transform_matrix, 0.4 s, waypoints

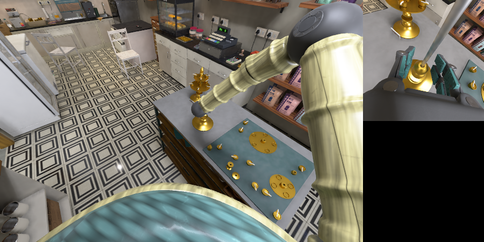R 823 147 1019, 79 0 -62, 1 -100 0, 50. Base. Camera 124 30 1647, 62 26 -74, 39 -92 0
matrix: 0.616 0.009 0.787 0.823 0.009 -1.000 0.005 0.147 0.787 0.004 -0.616 1.019; gripper: 0.050
base: 0.000 0.000 0.000

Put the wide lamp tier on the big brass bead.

matrix: 0.615 0.020 0.788 0.766 0.015 -1.000 0.013 0.137 0.788 0.004 -0.616 1.050
